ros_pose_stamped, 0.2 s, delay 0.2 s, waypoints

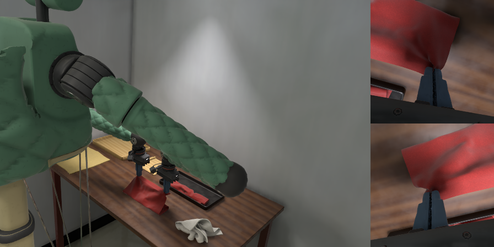R 546 -171 90, 0 1 -100, 4 100 1, 2. L 546 35 92, 6 0 -100, -12 99 -1, 2. Base. Camera -443 -1088 957, 71 60 -35, 67 -74 9
right_pose: {position: {x: 0.5462, y: -0.1709, z: 0.0898}, orientation: {x: -0.021, y: -1.000, z: -0.004, w: 0.000}}
right_gripper: {position: 0.0018}
left_pose: {position: {x: 0.5455, y: 0.0354, z: 0.0918}, orientation: {x: -0.059, y: 0.998, z: -0.003, w: 0.031}}
left_gripper: {position: 0.0022}
base: {forward: 0.0000, left: 0.0000, turn_left: 0.000}

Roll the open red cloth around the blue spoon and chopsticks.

right_pose: {position: {x: 0.5815, y: -0.1727, z: 0.0598}, orientation: {x: 0.009, y: -1.000, z: -0.002, w: 0.000}}
right_gripper: {position: 0.0029}
left_pose: {position: {x: 0.5775, y: 0.0374, z: 0.0568}, orientation: {x: -0.059, y: 0.998, z: 0.000, w: 0.000}}
left_gripper: {position: 0.0030}
